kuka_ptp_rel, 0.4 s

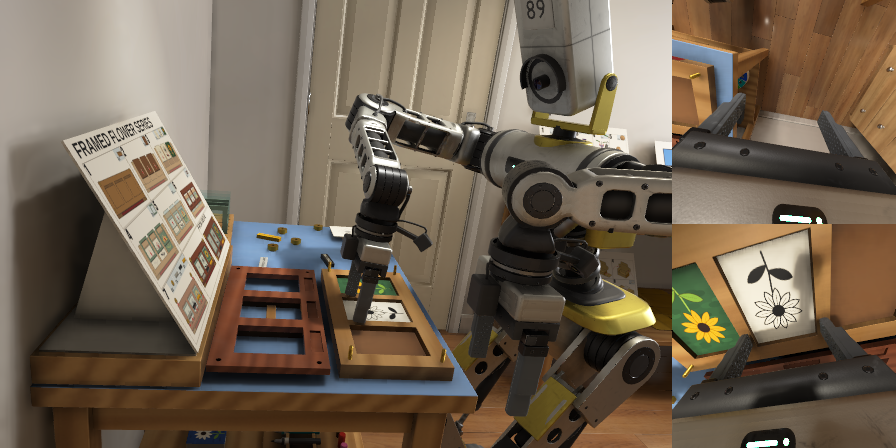R joints 102 5 -110 87 -84 73 -86, 446 30 36, 12 -3 -99, 24 97 0, 92. L joints 122 68 -121 104 -79 86 -162, 416 355 102, 0 0 -100, 25 97 0, 98. Torso joints 287. Base. Camera 783 739 403, -36 -89 -28, -93 34 10

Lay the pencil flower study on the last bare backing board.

R: PTP_REL {A1 5.28, A2 5.03, A3 1.67, A4 5.47, A5 3.48, A6 2.45, A7 -0.69}
L: PTP_REL {A1 -0.08, A2 -0.06, A3 -0.04, A4 0.03, A5 -0.05, A6 -0.10, A7 0.07}
